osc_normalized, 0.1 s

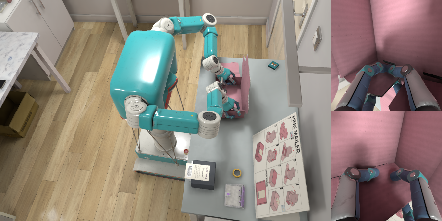R 481 -23 839, 58 -9 -81, 66 -53 53, 36, tips 0 -26 121, 17 0 119, 0 23 122, -19 0 120. L 450 198 825, 64 2 -77, -52 -73 -45, 1, tips 0 6 122, 7 0 123, 0 -8 122, -8 0 122. Base. Camera 425 -821 2160, -21 49 -85, 97 21 -12

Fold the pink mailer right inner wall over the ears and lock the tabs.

[0.000, 0.000, 0.000, 0.000, 0.000, 0.000, 0.67, 0.000, 0.028, -0.012, -0.025, 0.000, -0.016, 0.000, -0.026, -0.017, 0.029, 0.000, -0.016, 0.000, 0.000, 0.000, 0.000, 0.000, 0.000, 1.00, 0.000, 0.000, 0.000, 0.000, 0.000, 0.000, 0.000, 0.000, 0.000, 0.000, 0.000, 0.000, 0.000, 0.000, 0.000]
